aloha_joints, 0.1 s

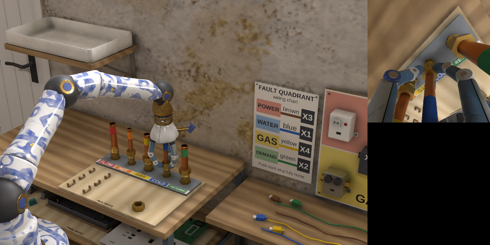R joints -17 55 -46 69 39 71 136, 636 -72 69, 1 0 -100, -97 -25 -1, 24, tips 0 -19 147, 21 8 147, -13 14 146. Torso joints 524. Base. Camera -629 -1033 994, 74 51 -44, 56 -83 -2
[-0.297, 0.956, -0.811, 1.209, 0.682, 1.231, 2.381, 0.17, 0.000, -0.019, 0.147, 0.021, 0.008, 0.147, -0.013, 0.014, 0.146, 0.524, 0.000, 0.000, 0.000]

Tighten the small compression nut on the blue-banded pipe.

[-0.295, 0.955, -0.811, 1.207, 0.680, 1.235, 2.381, 0.18, 0.000, -0.021, 0.146, 0.022, 0.009, 0.146, -0.014, 0.015, 0.145, 0.524, 0.000, 0.000, 0.000]
